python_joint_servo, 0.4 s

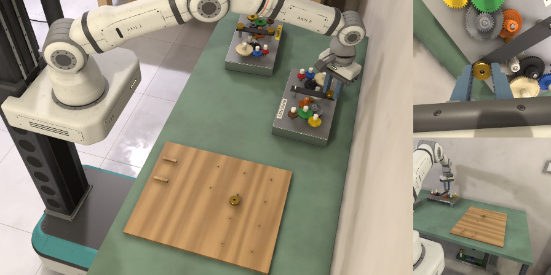R joints -18 63 47 0 70 137, 758 226 947, 0 0 -100, -87 49 0, 25. Torso joints 544. Base. Camera 714 -822 1893, -20 62 -76, 95 31 0
arm.servo_j([-0.313, 1.097, 0.829, 0.001, 1.217, 2.396])
arm.gripper.move(0.025)
torso.move(0.544)
base.move(0.000, 0.000, 0.000)

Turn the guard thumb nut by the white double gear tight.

arm.servo_j([-0.313, 1.094, 0.831, 0.001, 1.215, 1.781])
arm.gripper.move(0.040)
